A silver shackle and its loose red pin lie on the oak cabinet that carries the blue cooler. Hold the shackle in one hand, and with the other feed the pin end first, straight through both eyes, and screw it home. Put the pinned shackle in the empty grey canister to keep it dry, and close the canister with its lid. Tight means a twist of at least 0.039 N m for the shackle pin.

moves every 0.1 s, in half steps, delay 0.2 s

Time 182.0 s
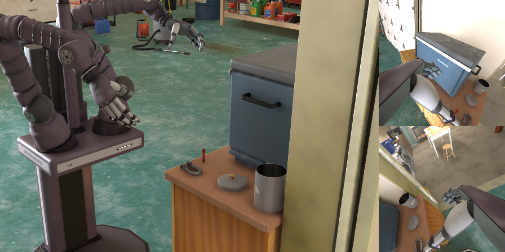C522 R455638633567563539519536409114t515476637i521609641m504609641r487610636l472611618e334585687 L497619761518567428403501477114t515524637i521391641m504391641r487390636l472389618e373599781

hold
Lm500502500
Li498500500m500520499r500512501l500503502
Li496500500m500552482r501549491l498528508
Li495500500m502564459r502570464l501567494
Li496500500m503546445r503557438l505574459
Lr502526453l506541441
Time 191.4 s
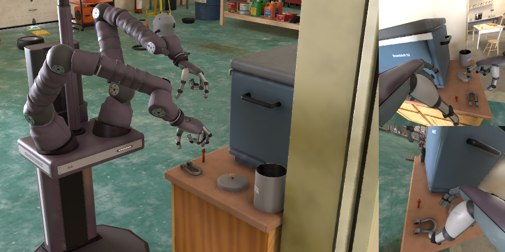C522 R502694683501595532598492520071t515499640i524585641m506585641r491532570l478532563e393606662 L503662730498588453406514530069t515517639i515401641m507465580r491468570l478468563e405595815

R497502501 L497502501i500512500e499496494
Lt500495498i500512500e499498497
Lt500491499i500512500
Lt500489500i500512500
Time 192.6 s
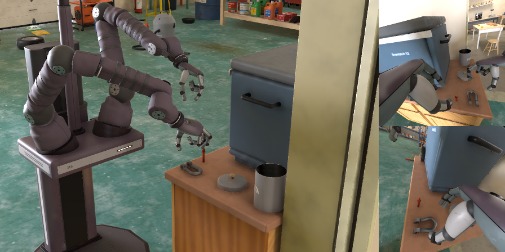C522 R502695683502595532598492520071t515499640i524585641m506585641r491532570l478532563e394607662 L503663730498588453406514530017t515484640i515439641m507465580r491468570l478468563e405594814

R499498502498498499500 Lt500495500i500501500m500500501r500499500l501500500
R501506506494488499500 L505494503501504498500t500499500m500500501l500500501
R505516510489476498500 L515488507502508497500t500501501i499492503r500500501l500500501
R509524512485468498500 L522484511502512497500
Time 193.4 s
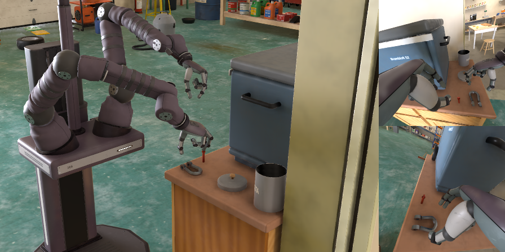C522 R504700685497597523591493540071t515499640i524585641m506585641r491532570l478532563e398611660 L507661732496589455408515537009t516476640i515440641m507465580r491467570l478468563e410595817

R505524515483464497500 L534476516506518494500
R506530513485466498500 L531478514505516496500
R504540512488472497500 L526480511505514496500
R503550511491480499500 L523482509502512497500
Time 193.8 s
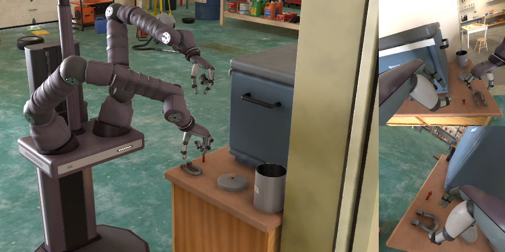C522 R505705686495599511580497560071t515499640i524585641m506585641r491532570l478532563e404615660 L513657735494591458413516547009t516476640i515440641m507465580r491467570l478468563e418596822

R500558504 L523484509502512497500
R499544502 L514488508502508497500
R497524501 L507492504
hold
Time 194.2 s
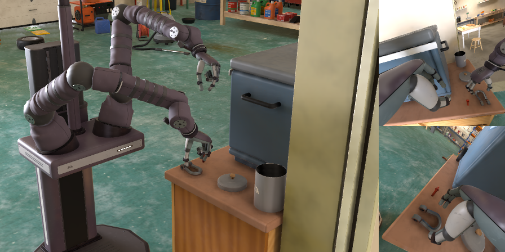C522 R506714688494600505573500569071t515499640i524585641m506585641r491532570l478532563e409621660 L518655737493592460418517554009t515476640i515440641m507465580r491467570l478468563e424597824

L497496501
hold
hold
hold
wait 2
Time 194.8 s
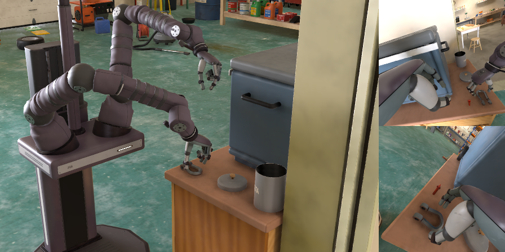C522 R506716688495600505573500569071t515499640i524585641m506585641r491532570l478532563e410622660 L519654737493592461418517555009t516476640i515440641m507465580r491467570l478468563e426598824

L496498500
L496496500
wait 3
R497500501
R496504500
R496508500
R496512500
R496512500
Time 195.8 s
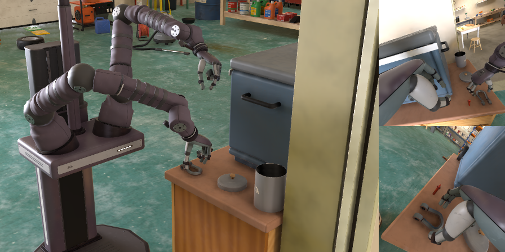C522 R506717688495600505573500569071t515499640i524585641m506585641r491532570l478532563e410622660 L518654737493592461418517555009t516476640i515440641m507465580r491467570l478468563e425598824

R496512500
R497510501
R497510501
R497508501
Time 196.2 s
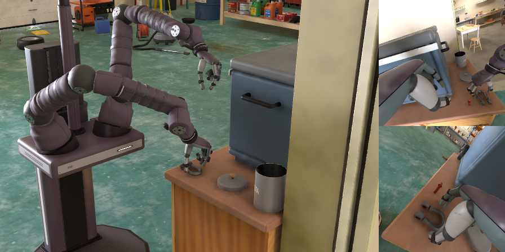C522 R506719688495600505573500569071t515499640i524585641m506585641r491532570l478532563e410623659 L518654737493592461418517555009t516476640i515440641m507465580r491467570l478468563e425598824

R497508501
R497506501
R497504501
R498504499
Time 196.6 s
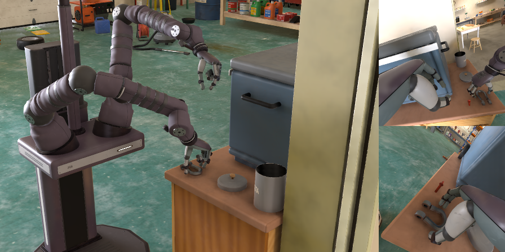C522 R506721688494600505573500569071t515499640i524585641m506585641r491532570l478532563e411624659 L518654737493592461418517555009t516476640i515440641m507465580r491467570l478468563e425598824

R498504499
R498504499
R497502501
R497502501
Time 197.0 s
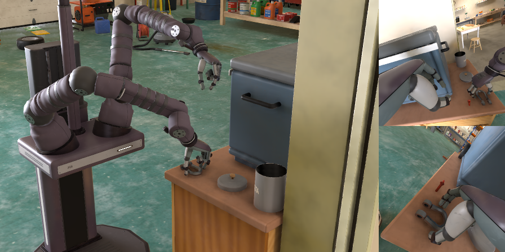C522 R506722688494600505573500569071t515499640i524585641m506585641r491532570l478532563e411624659 L518654737493592461418517555009t516476640i515440641m507465580r491467570l478468563e425598824

R497504501
R497506501
R497498501
hold
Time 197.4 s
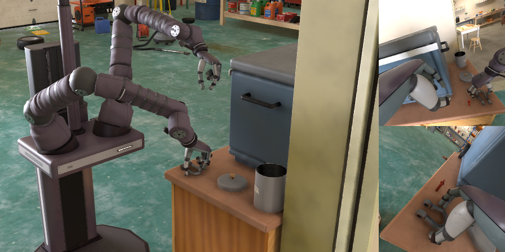C522 R506723688495600506573500569070t515499640i524585641m506584640r491532570l478532563e411625659 L518654737493592461418517555009t516476640i515440641m507465580r491467570l478468563e425598824

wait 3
Rm501502501
Rt500506500i500495500m500496500
Rm500495500
Rt500504500i500495500m500495500
Rt500502500i500495500m500495500
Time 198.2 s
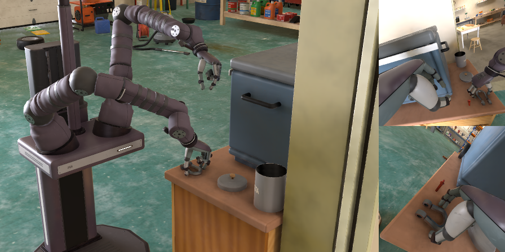C522 R506722688495600506573500569065t515502640i524582641m506583641r491532570l478532563e411624659 L518654737493592461418517555009t516476640i515440641m507465580r491467570l478468563e425598824

R497498498i500495500m500495500
Rt500502500i500495500m500495500
Rt500503500i500495500m500495500
Rt500503500i500495500m500495500
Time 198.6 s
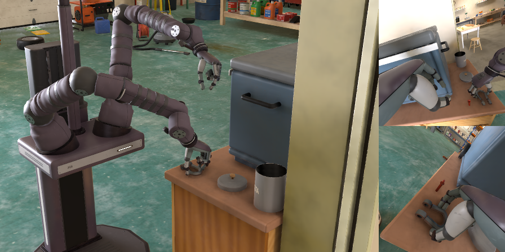C522 R506723688495600506573500569057t515505640i524577641m506577640r491532570l478532563e411624659 L518654737493592461418517555009t516476640i515440641m507465580r491467570l478468563e425598824

Rt500500499i500499500m500499500
Rt500515498i499494498m500494498r500500498l500500498
Rt501530495i499487496m500487495r500500496l500500497
Rt502540491i498481494m499482493l500500497
Rt502538492r500501496l500500497
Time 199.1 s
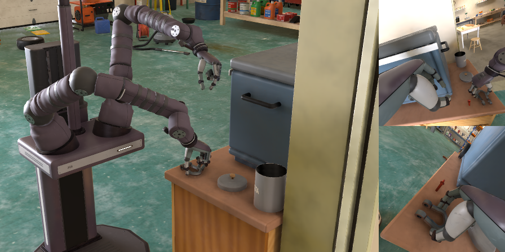C522 R506723688495600505573500569052t515507639i523573641m506574640r491532570l478532562e411624659 L518654737493592461418517555009t516476640i515440641m507465580r491467570l478468563e425598824

Rt503539491i498479494m499479493r500501496l500501497
R497498501l500501497
Rr500501497l500501497
Rr500501497l500501497
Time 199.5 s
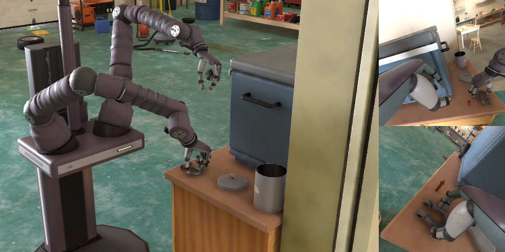C522 R506723688495600505573500569049t515509640i523572640m506574640r491533565l478532559e411624659 L518654737493592461418517555009t516476640i515440641m507465580r491467570l478468563e425598824

hold
Rr500501497l500501498
hold
R497494501500502500500t502539490r500502498l499501498 L496500500i500499500
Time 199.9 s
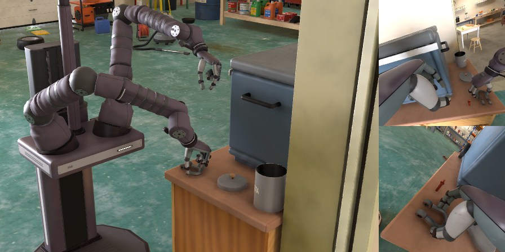C522 R506722688495600505573500569049t516509640i524572640m506574640r491534561l478533555e411624659 L518654737493592461418517555009t516476640i515440641m507465580r491467570l478468563e425598824

R498474499506508509500 L494510494504506498500
R499452497511516516500 L491522488508512495500
R499434494516524524500 L490532482510518495500
R494430491517526529500 L488536481510518495500
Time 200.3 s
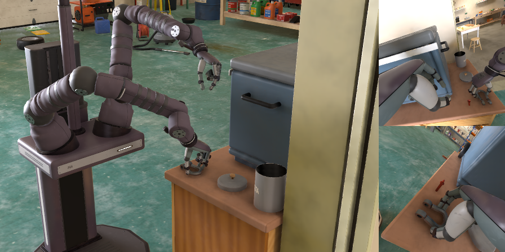C522 R506722688493600506574501568049t516509640i524572640m506574640r491536558l477535552e411624659 L518655737493592462419517556009t516476640i515440641m507465580r491467570l478468563e426598824

R488442493519528530500 L488538481511520493500
R485458493519526530500 L488542481511520493500
R485476493519526530500 L488542478511522493500
R488486493519526530500 L488542478511520493500
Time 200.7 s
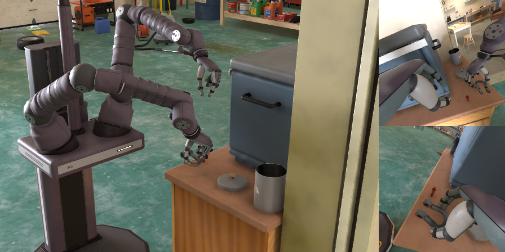C522 R504710687479596518583508556049t515509640i524572640m506574640r491536558l477535552e411622661 L517661734492595469426516565009t516476640i515439641m507465580r491467570l478468563e430597823

R488492493519526530500 L488542478511522493500
R488492493519526530500 L488542478511522493500
R488492493519526530500 L488540478511522493500
R487494494519528530500 L488540478511520493500
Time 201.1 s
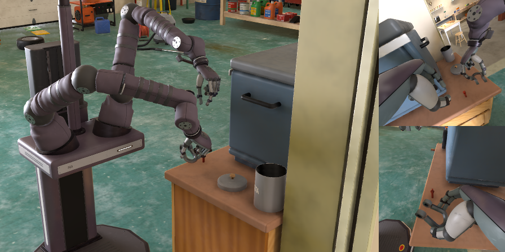C522 R502707687465588534588518543049t515509640i524572640m506574640r491536558l477535552e413624661 L515669730493597477436513576009t516476640i515439641m507465580r491467570l478468563e436596821

R485496493517528529500 L488540478512520491500
R484496492517526529500 L489542479512520491500
R482496491519526530500 L490542475511520493500
R481496493519526530500 L491542473510520495500
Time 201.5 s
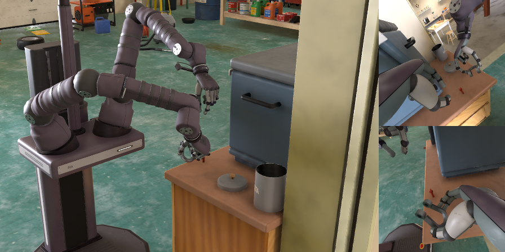C522 R499706686457575550590531531049t515509640i524572640m506574640r491536558l477535552e414627660 L514677727494599485447510584009t516476640i515439641m507465580r491467570l478468563e441594817

R481496493519526530500 L494542471510518495500
R479498492519526530500 L495542469510516495500
R479498492519526530500 L497542467508512495500
R478498494519526530500 L500542465505510496500
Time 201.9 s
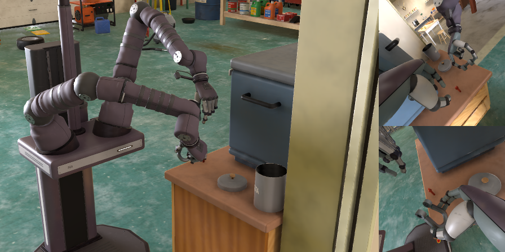C522 R497705686454562563588543522049t515509640i524572640m506574640r491536558l477535552e414629658 L513684723496600492457506590009t516476640i515439641m507465580r491467570l478468563e447592810

R478498494517526529500 L502540466505508496500
R475498494517526529500 L504538467504508498500
R476498493519526530500 L502534471504508498500
R475498494519526530500 L502530473502506497500
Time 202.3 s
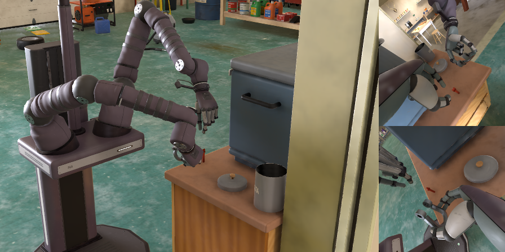C522 R493704685455543578580559513049t515509640i524572640m506574640r491536558l477535552e413631656 L514693717499600497465502594009t516476640i515439641m507465580r491467570l478468563e453590799

R475498494519526530500 L501526479502504497500
R475496494517526529500 L499524486
R474498496517526529500 L498522492
R477498495517526529500 L499520494
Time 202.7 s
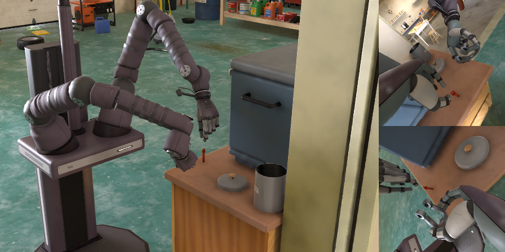C522 R490703685463526589569572508049t515509640i524572640m506574640r491536558l477535552e411631653 L515699712500600500469500595009t515476640i515439641m507465580r491467570l478468563e456588786

R482498498514518520500 L498514496
hold
hold
hold
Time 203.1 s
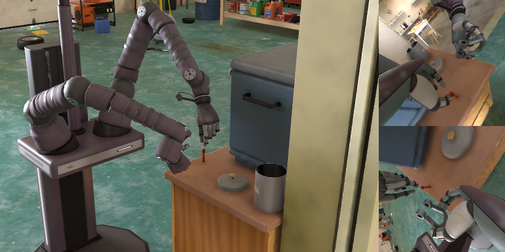C522 R487702684474511596556583506049t515509640i524572640m506574640r491536558l477535552e408630650 L515703710500600500469500595009t515476640i515439641m507465580r491467570l478468563e458588781

L496516502500502500500
L498534503
L499542502
L499536502
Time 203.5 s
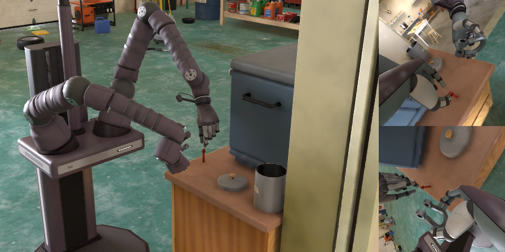C522 R486702684475510596555583506049t515509640i524572640m506574640r491536558l477535552e407630650 L515704710500600500469500595009t515476640i515439641m507465580r491467570l478468563e458588780

L497520501
R497498501
hold
hold
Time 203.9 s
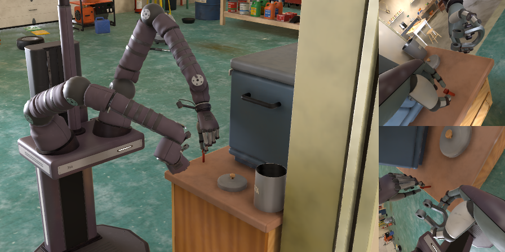C522 R487702684475510596555583506049t515509640i524572640m506574640r491536558l477535552e407630650 L515711711500600500470500595009t516476640i515439641m507465580r491467570l478468563e462589775

Lt500495500i500505500
hold
Lt500495500i500505500
Lt499496500i499505500
Lt499496500i499505500
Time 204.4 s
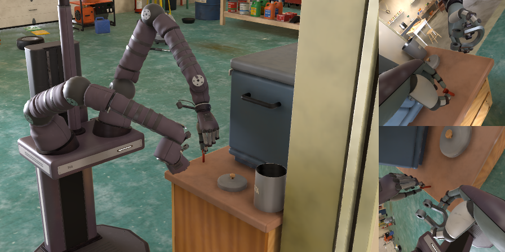C522 R486702684475510596556583506049t515509640i524572640m506574640r491536558l477535552e407630650 L515711711500600500470500595004t516473640i516443641m507465580r491467570l478468563e462589775

Lt500496500i500501500
Lt501497499i501504498m500500499
L497500501t501494498i501508496m500500496r500500496l500500497
hold
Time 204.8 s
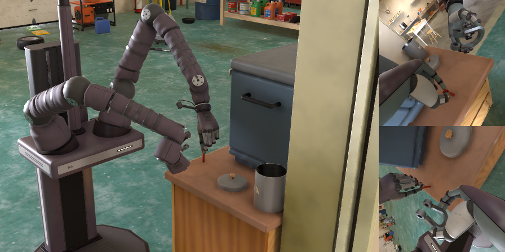C522 R486702684475510596556583506049t515509640i524572640m506574640r491536558l477535552e407630650 L515711711500600500470500595000t515469640i515446642m507465580r491467570l478468563e462589775

Li501507498m500500496r500500496l500500497
Lt500494498i501506498m500500496r500499496l500499497
Lm500500496l500499497
Lm500500496r500499497l500499497
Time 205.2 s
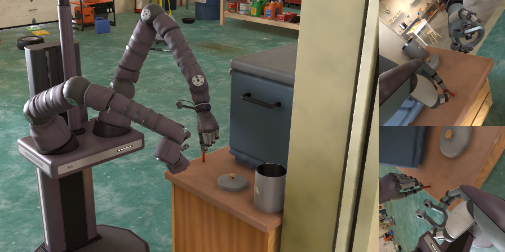C522 R486702684475510596556583506049t515509640i524572640m506574640r491536558l477535552e407630650 L515711711500600500470500595000t515468639i515449640m507465576r491467566l478468560e462589775

Lm500500496r500499497l500499497
Lt500493499i501506498m500500496r500499497l500499497
L497498501i501507498m500499497r500499497
L497496501m500499497l499499498
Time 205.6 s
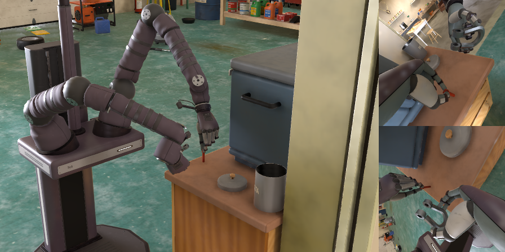C522 R486702684475510596556583506049t515509640i524572640m506574640r491536558l477535552e407630650 L515711711500600500470500595000t515468639i515449640m507465570r491466562l478467555e462589775

L497496501t501492498i501508497m500499498r499499498
Rt504539490i497479494l500501500 L497494501
L497492501
L497488501i501508497m500499499r500499500l500499499
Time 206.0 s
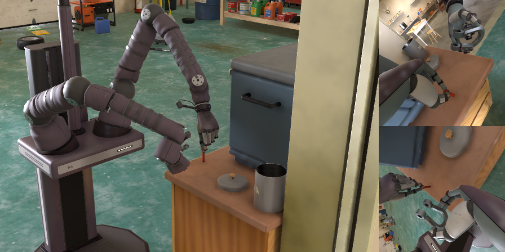C522 R486702684475510596556583506049t515509640i524572640m506574640r491536558l477535552e407630650 L515711711500600500470500595000t515468640i516450640m507464566r491465558l477466553e462589775

L497486501
L497484501
hold
hold
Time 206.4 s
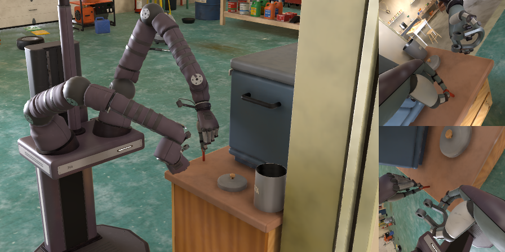C522 R486702684475510596556583506049t517509640i523573640m506574640r491536558l477536552e407630650 L515710711500600500470500595000t515468640i516450640m507463565r490463558l477465552e461589776

hold
R496500500505510510500t501539490 L497472498
R494502499512518519500 L495448497
R492502498512518522500 L493444496501496498500
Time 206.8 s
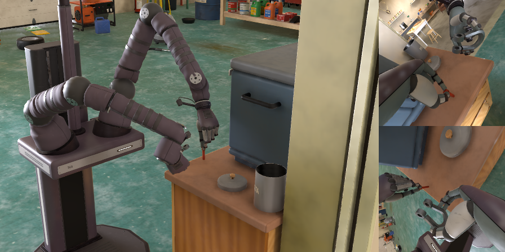C522 R486702684475510596556583506049t517509640i523573640m506574640r491536558l477536552e407630650 L515709711500600500470500595000t515468640i516450640m507462565r490463558l477465552e461589777

R494500499511514516500 L493458496502490497500
R496500500507510511500 L493472496502488497500
R496500500505510510500 L493476493502488497500
R494498501505508510500 L492476490501488498500
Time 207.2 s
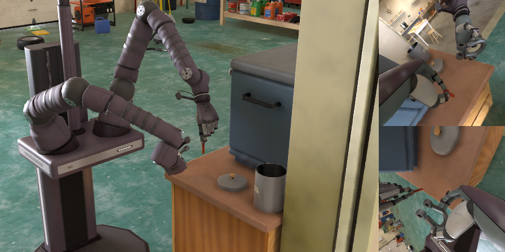C522 R486702684483501599547588507049t516510640i523573640m506574640r491536558l477536552e407631649 L515701710501600500468500595000t515468640i516450640m507462565r490463558l477465552e457588784

R494498501507508511500 L489474487500486496500
R496500500509510512500 L488468485500482496500
R496502500508514514500 L483460482500480493500
R494500499509516515500 L482454480500478493500
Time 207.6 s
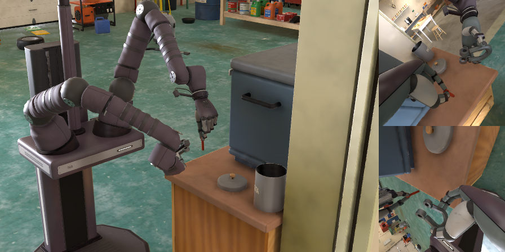C522 R486702684489496599541591508049t516510640i523573640m506574640r491536558l477536552e406631649 L514697709502600502461499592000t515468640i516450640m507462565r490463558l477465552e456588791

R491500499512518519500 L480448479501472491500
R491502499514520523500 L481436474501466491500
R492502502517524527500 L478430468502460489500
R492500502517526529500 L473430460502458489500
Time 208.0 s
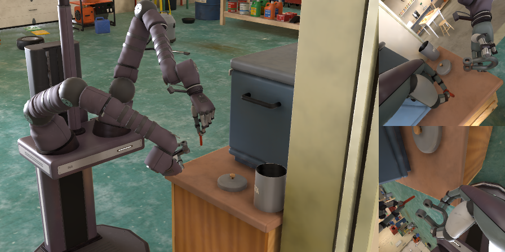C522 R486702684499490599532594510049t516510640i523573640m506574640r491536558l477536552e404630648 L511690706505600503449500586000t515468640i516450640m507462565r490463558l477465552e453589797

R493500500516522524500 L469442455505458491500
R494500499 L468456450508458495500
L466470441510458499500
L463482435511458502500
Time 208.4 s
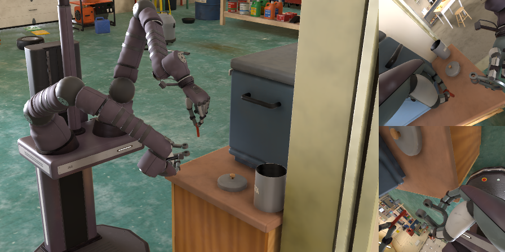C522 R486702684516481597518597516049t516510640i523573640m506574640r491536558l477536552e402629646 L507678699510599507429502570000t515468640i516450640m507462565r490463558l477465552e452588796

L463490435511458502500
L464496436511458502500
L466500441510462504500
Rt501538490m500479493 L469506448510466504500
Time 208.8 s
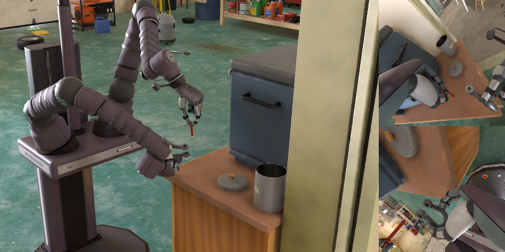C522 R486702683518480596517597517049t516510640i523573640m506574640r491536558l477536552e402629646 L502674688507599515413498549000t515468640i516450640m507462565r490463558l477465552e453586780

L476512462506476501500
L488520481
L497520493
hold
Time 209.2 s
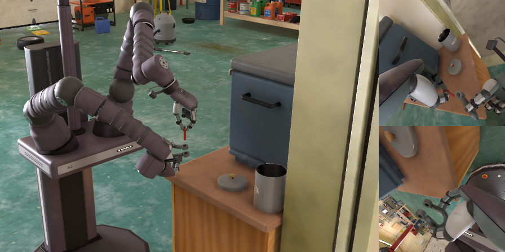C522 R486702683518480596517597517049t515510640i523573640m506574640r491536558l477536552e402629646 L497675680501598521405495531000t515468640i516450640m507462565r490463558l477465552e452586763

hold
hold
hold
hold
